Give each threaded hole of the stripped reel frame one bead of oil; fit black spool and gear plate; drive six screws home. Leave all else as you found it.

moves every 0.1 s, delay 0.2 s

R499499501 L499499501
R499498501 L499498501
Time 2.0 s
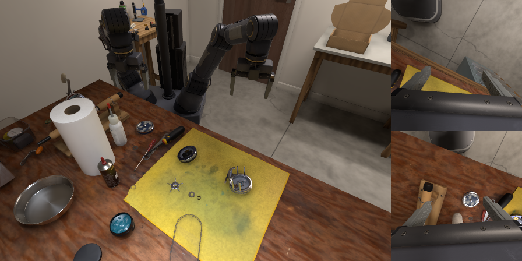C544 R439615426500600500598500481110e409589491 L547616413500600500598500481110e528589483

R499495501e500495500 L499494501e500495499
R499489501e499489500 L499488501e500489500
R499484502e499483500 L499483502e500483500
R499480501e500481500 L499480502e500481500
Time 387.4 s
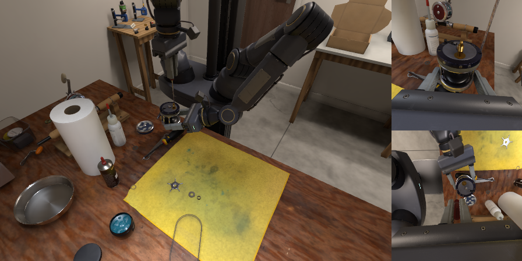C544 R481593407500600500458500409011e479529486 L475635401409534525527501596069e573552400

R499499504500439500500
R499499503500439500500
R499499503500440500500
R498499502500441500500
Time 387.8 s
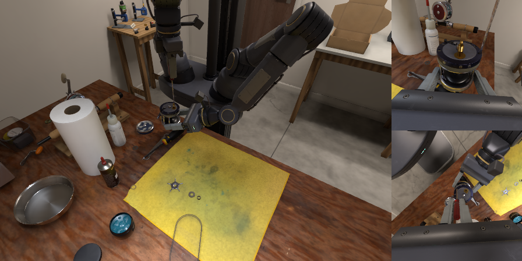C544 R481593408500600500546500411011e471528486 L475635401409534525527501596069e573552400

R498500502500440500500
R498500502500439500500e488501497
R498499502500439500500
R498499501500439500500
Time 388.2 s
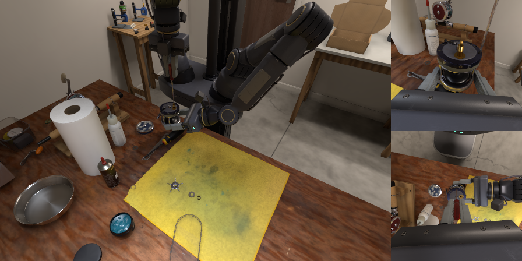C544 R480593409500600500598500479011e464528485 L475635401409534525527501596069e573552400

R498499501500441500500
R499499501500440500500
R499499501500440500500
R499500500500439501500
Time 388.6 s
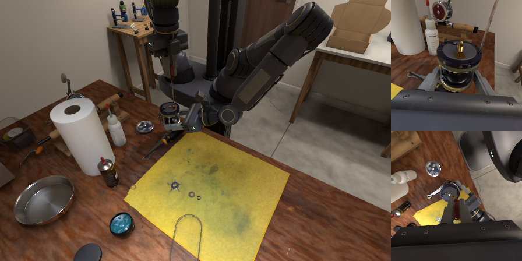C544 R479593408500600500577500563011e458529484 L475635401409534525527501596069e573552400

R499500499500440500500
R500499500500441500500
R500499500500440500500e491504496
R500499500499439500500
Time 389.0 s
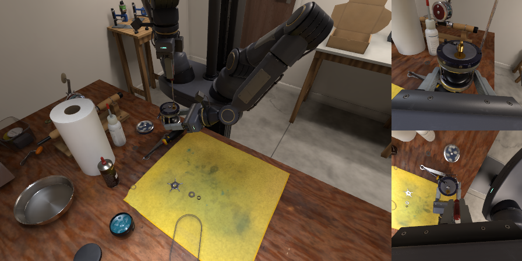C544 R479593408500600500499500600011e453530482 L475635401409534525527501596069e573552400

R501499500500439500500
R501500501500440500500
R501500501500439500500
R501499502500440500500
